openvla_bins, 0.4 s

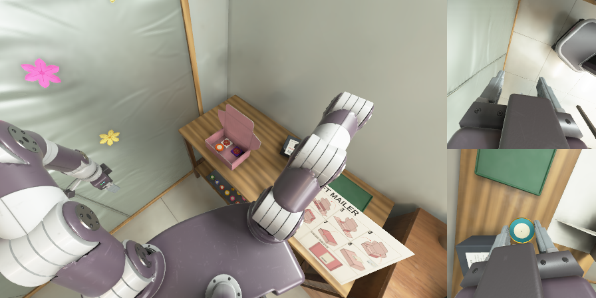R 455 97 848, 24 63 74, -36 76 -54, 52. L -479 144 706, -9 47 88, 76 60 -24, 70. Base. Head -20 56. Camera 1638, 0 -56 -83

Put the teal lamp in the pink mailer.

61 103 134 127 105 98 114 128 128 128 128 128 128 191 128 128 128 128 128
